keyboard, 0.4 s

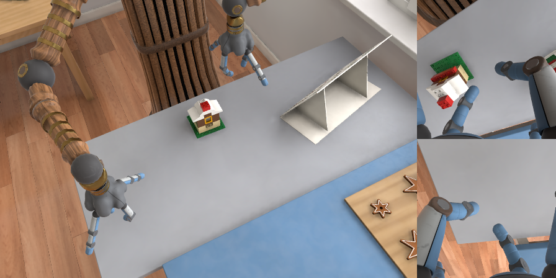R -400 1074 502, 0 100 0, 89 0 -46, 41, tips 0 -31 179, 144 0 159, 0 30 178, -146 0 158. L 18 983 1052, 0 100 0, 74 0 67, 47, tips 0 33 179, 146 0 157, 0 -33 179, -146 0 157. Base. Camera 1197, -8 81 59, 100 9 0

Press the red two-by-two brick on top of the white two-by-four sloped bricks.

esc
